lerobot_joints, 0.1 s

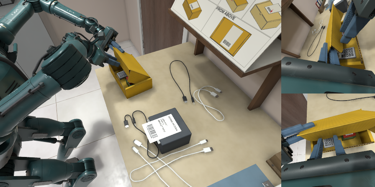R joints 116 6 -111 105 65 -73 104, 500 40 112, 69 2 -72, 3 -100 0, 30. L joints 108 49 -123 100 5 19 36, 544 81 122, 36 -86 -35, -69 1 -73, 6. Torso joints 265. Base. Camera 371 -609 624, 22 62 -75, 91 -42 -8
{"right_j1.pos": 115.5, "right_j2.pos": 6.4, "right_j3.pos": -110.7, "right_j4.pos": 104.5, "right_j5.pos": 65.3, "right_j6.pos": -72.8, "right_j7.pos": 103.8, "right_grip.pos": 27, "left_j1.pos": 108.1, "left_j2.pos": 48.9, "left_j3.pos": -122.8, "left_j4.pos": 100.3, "left_j5.pos": 4.7, "left_j6.pos": 19.5, "left_j7.pos": 36.0, "left_grip.pos": 5, "t1.pos": 264.7, "forward.pos": 0.0, "left.pos": 0.0, "turn_left.pos": 0.0}

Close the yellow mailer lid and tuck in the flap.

{"right_j1.pos": 114.8, "right_j2.pos": 6.3, "right_j3.pos": -111.3, "right_j4.pos": 105.7, "right_j5.pos": 64.0, "right_j6.pos": -73.0, "right_j7.pos": 105.5, "right_grip.pos": 27, "left_j1.pos": 101.6, "left_j2.pos": 52.1, "left_j3.pos": -116.8, "left_j4.pos": 103.3, "left_j5.pos": 3.0, "left_j6.pos": 15.8, "left_j7.pos": 27.8, "left_grip.pos": 0, "t1.pos": 264.7, "forward.pos": 0.2, "left.pos": -0.1, "turn_left.pos": 0.0}
